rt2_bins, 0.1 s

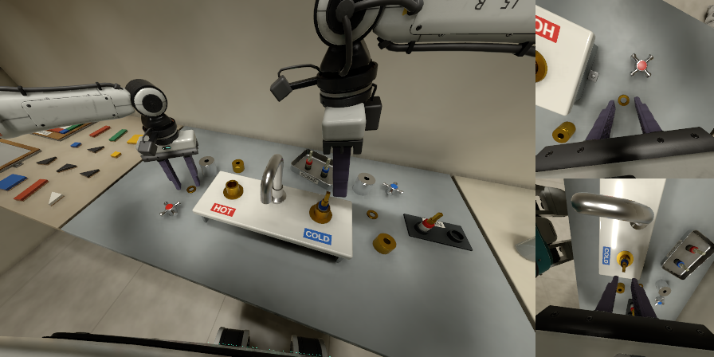R 397 -115 181, -5 -24 -97, 98 -22 0, 30. L 497 286 32, 0 0 -100, -34 94 0, 45. Base. Camera 150 8 443, 69 6 -73, 9 -100 0

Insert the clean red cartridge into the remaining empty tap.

0 129 110 127 130 128 128 196 128 128 128 128 128 128 166 128 128 128
